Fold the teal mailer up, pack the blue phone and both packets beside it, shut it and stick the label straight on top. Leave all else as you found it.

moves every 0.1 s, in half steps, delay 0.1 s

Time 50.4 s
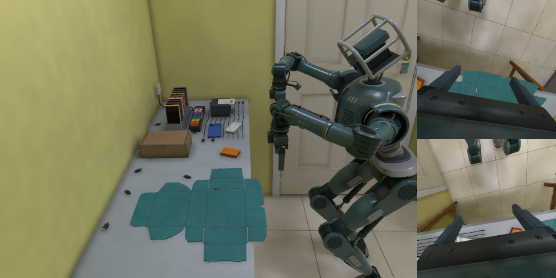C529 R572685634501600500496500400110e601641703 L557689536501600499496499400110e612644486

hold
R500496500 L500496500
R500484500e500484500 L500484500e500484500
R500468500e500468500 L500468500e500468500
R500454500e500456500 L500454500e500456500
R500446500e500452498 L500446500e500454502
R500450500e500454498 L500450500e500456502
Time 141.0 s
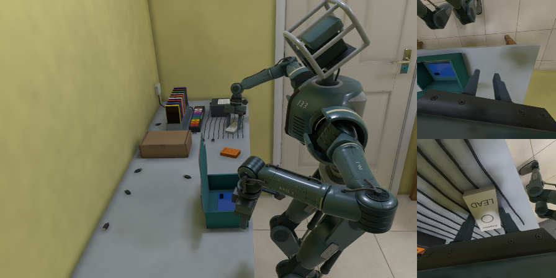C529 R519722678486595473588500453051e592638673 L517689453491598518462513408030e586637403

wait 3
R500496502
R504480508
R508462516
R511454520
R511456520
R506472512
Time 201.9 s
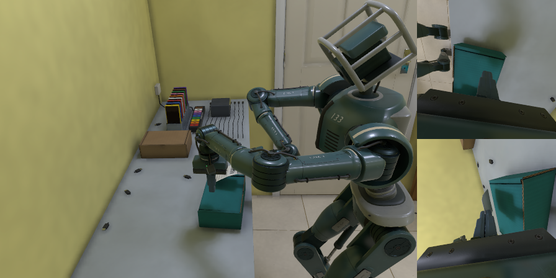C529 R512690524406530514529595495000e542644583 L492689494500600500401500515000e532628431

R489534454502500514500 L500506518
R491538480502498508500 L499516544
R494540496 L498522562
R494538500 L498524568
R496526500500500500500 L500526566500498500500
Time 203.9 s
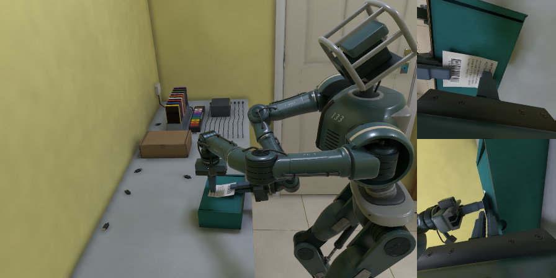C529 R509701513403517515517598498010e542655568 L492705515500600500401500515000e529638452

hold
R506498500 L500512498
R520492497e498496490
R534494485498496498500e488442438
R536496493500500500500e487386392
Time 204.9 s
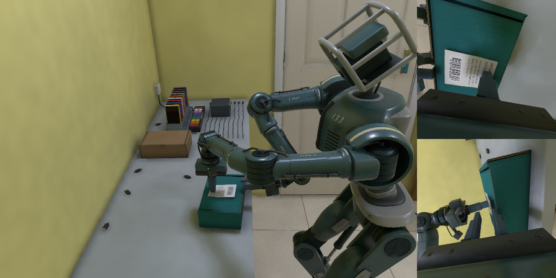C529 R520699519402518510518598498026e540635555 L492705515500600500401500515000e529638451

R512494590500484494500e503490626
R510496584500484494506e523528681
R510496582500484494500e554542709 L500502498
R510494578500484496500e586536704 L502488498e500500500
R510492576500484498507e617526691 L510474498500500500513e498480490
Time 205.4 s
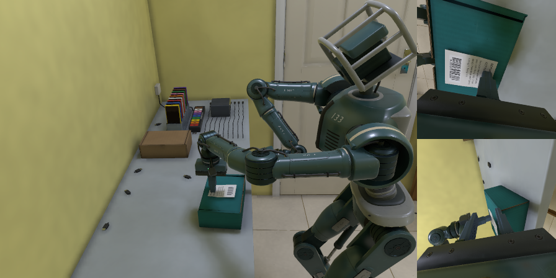C529 R523697542403524495524597501038e545635593 L492705515500600500401500515000e529638451

R512490578500484498500e647512670 L528472495
R512492580500486498504e668502647 L544480493500500500522
R510494574498486498500e679502615 L550496493
R508494568498486498500e676498583 L548506493
R507496546500490498500e621500543 L536518495
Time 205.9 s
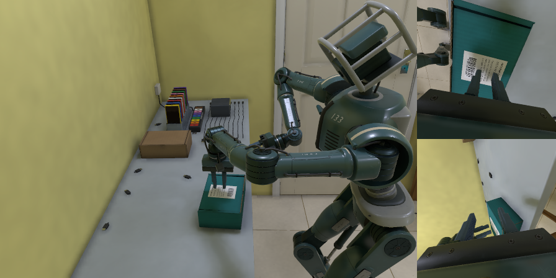C529 R526695562405527482526596505049e583638634 L500700514500600500401500515024e529634446

R505500520 L516528498
L502532498
L500528498
L500516500
L500514500
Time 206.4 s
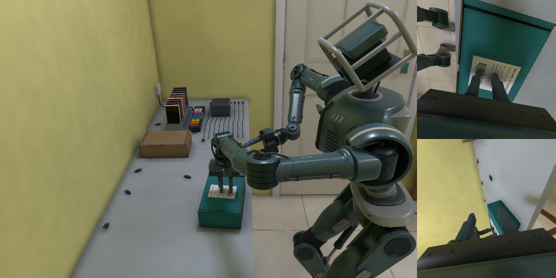C529 R527695568407527477527596506049e599638640 L504705513500600500401500515024e529636444

L500500500
L502478498500500498504
L502458484
L503448464500500500507
R500498500 L504452442
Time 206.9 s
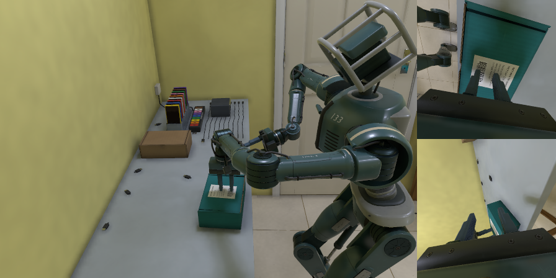C529 R527695568407528477527596506049e599638640 L504701512500600500401500515028e529634442

L506460426500500500507e516470430
L508464418
L508464418500500500507
L508464418
L508466418500500498507
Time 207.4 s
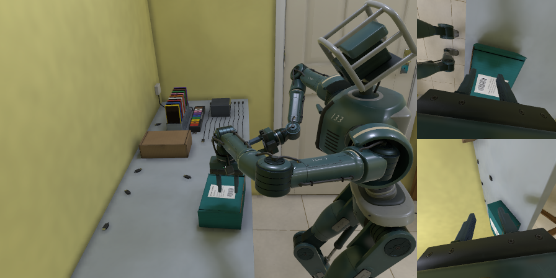C529 R527695568407527477527596506049e599638640 L506690493499600500401499514048e534627424

L508466418
L506466420498500500504e540484435
L506468428e539484445
L506472438
L503484460
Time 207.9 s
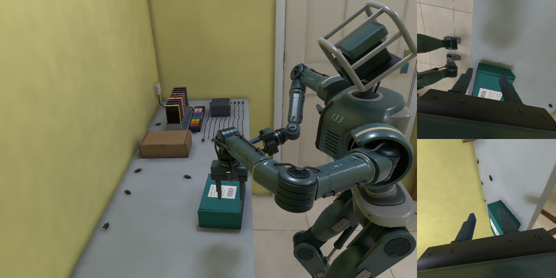C529 R527695568407528477527596506049e599638640 L508681472499600500401499514059e544624406

L502494484
hold
hold
hold
hold
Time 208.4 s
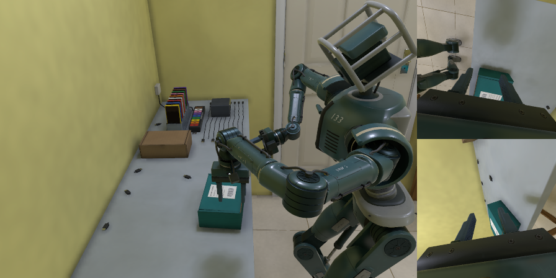C529 R527695568407528478527596506049e599638640 L508679467500600500401500514059e547624403

hold
hold
hold
hold
hold
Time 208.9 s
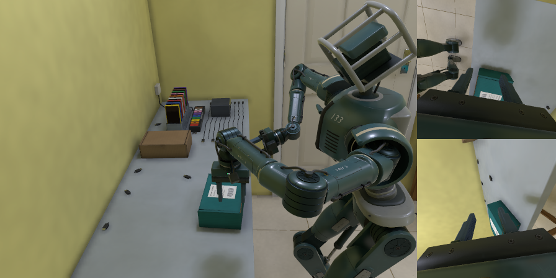C529 R527695568407528478527596506049e599638640 L508679467500600500401500514059e547624403

hold
hold
hold
hold
hold
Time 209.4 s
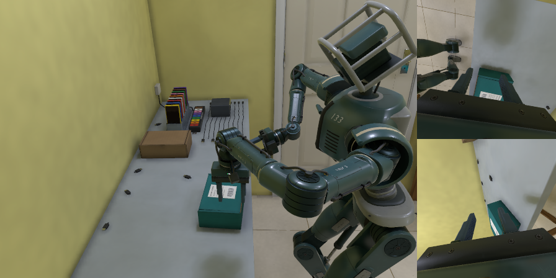C529 R527695568407528478527596506049e599638640 L508679467500600500401500514059e547624403

done
